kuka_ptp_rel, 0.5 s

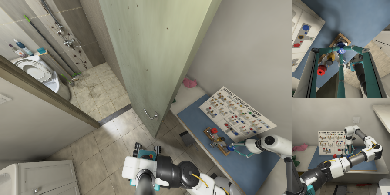R joints 81 117 -74 96 -84 95 18, 242 -654 983, 0 0 -100, -79 61 0, 17, tips 0 -13 199, 13 8 199, -15 9 199. Torso joints 317. Base. Camera 92 -2 1827, 50 8 -86, 15 -99 -1

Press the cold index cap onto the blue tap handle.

PTP_REL {A1 -0.03, A2 0.15, A3 -0.10, A4 0.10, A5 0.04, A6 -0.13, A7 -0.05}
GRIP(2.2)
SET_index({index_x -1.2, index_y 0.2, index_z 0.4})
SET_middle({middle_x 0.1, middle_y -0.3, middle_z 0.5})
